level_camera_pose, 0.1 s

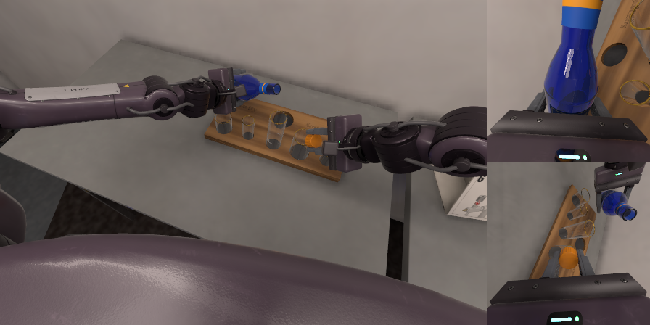R 168 450 319, -40 71 57, -11 -66 74, 32. L -5 465 524, 52 46 72, 8 81 -58, 69. Base. Head 10 60. Camera 614, 0 87 50, 100 0 0
R542613330460571557489434574032 L499616381552546572508581442069 B500500500 E500500

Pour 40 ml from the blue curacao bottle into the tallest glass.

R547623326460571557489434574000 L496618383546552572496582443053
